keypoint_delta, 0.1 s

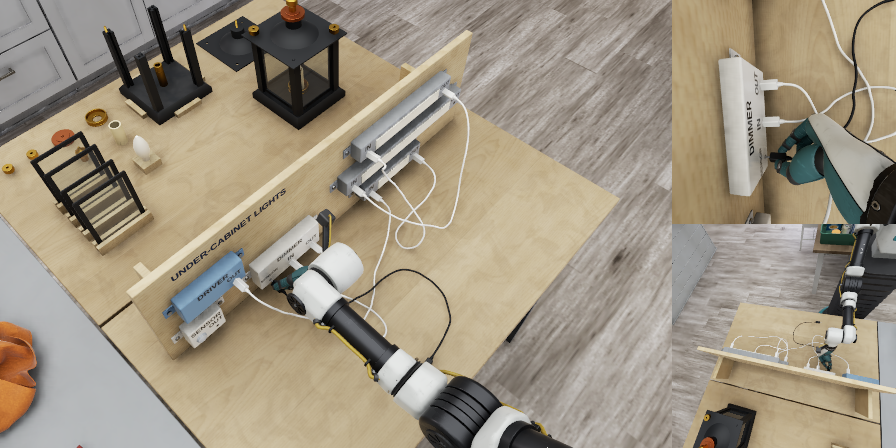R -113 998 539, -85 52 10, 52 80 30, 0, tips 13 37 124, 16 59 126, 7 45 63, -10 43 56, -22 42 51. Base. Camera 1058, 0 82 57, 100 0 0

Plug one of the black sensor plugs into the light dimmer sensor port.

R497499501502503502498496499t504519493i504480493m500500500r500500500l501500500 B500500500
